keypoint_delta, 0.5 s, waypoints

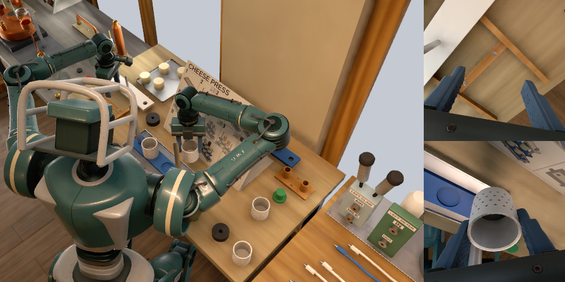R -75 1075 819, 0 98 -19, 100 -1 -2, 57. L -389 1082 1125, -1 100 -2, -26 -2 -96, 73. Base. Camera 1213, 0 78 62, 100 0 0

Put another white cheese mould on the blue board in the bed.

R432528500511499497492500505 L500500500 B500500500
